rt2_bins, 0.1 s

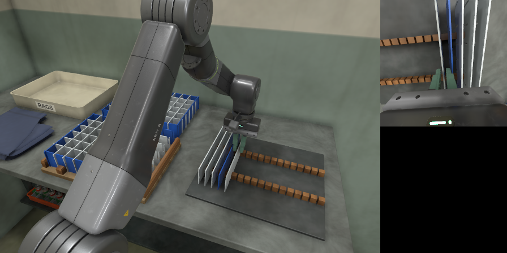R 626 -156 73, 0 0 -100, 5 100 0, 12. Base. Camera -76 -238 630, 78 29 -56, 35 -94 0

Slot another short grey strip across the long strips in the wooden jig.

0 128 128 125 128 128 128 226 128 128 128
